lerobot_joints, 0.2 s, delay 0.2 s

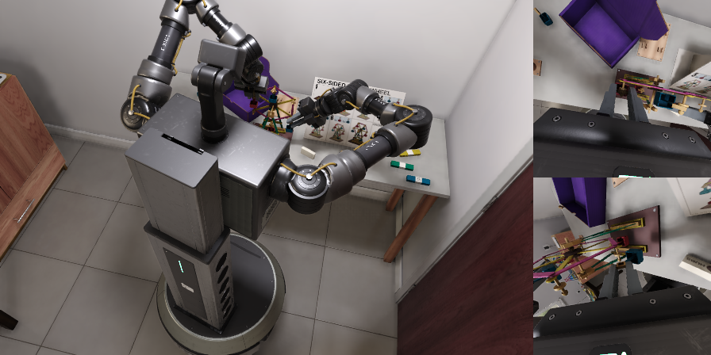R joints 95 32 -104 105 -37 24 -24, 484 -43 126, -19 68 -71, 19 -68 -71, 15. L joints 128 9 -112 128 -70 5 41, 460 111 206, 36 10 -93, 27 -96 0, 21. Torso joints 560. Base. Camera -501 -404 1174, 54 25 -80, 47 -88 5
{"right_j1.pos": 95.4, "right_j2.pos": 32.4, "right_j3.pos": -104.3, "right_j4.pos": 104.7, "right_j5.pos": -37.5, "right_j6.pos": 24.2, "right_j7.pos": -24.0, "right_grip.pos": 13, "left_j1.pos": 128.4, "left_j2.pos": 8.6, "left_j3.pos": -111.9, "left_j4.pos": 127.8, "left_j5.pos": -69.8, "left_j6.pos": 4.6, "left_j7.pos": 40.7, "left_grip.pos": 19, "t1.pos": 560.0, "forward.pos": 0.0, "left.pos": 0.0, "turn_left.pos": 0.0}

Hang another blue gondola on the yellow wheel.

{"right_j1.pos": 95.3, "right_j2.pos": 30.9, "right_j3.pos": -104.4, "right_j4.pos": 101.3, "right_j5.pos": -37.8, "right_j6.pos": 25.9, "right_j7.pos": -25.1, "right_grip.pos": 11, "left_j1.pos": 128.4, "left_j2.pos": 8.6, "left_j3.pos": -111.9, "left_j4.pos": 127.8, "left_j5.pos": -69.8, "left_j6.pos": 4.6, "left_j7.pos": 40.7, "left_grip.pos": 17, "t1.pos": 560.0, "forward.pos": 0.0, "left.pos": 0.0, "turn_left.pos": 0.0}
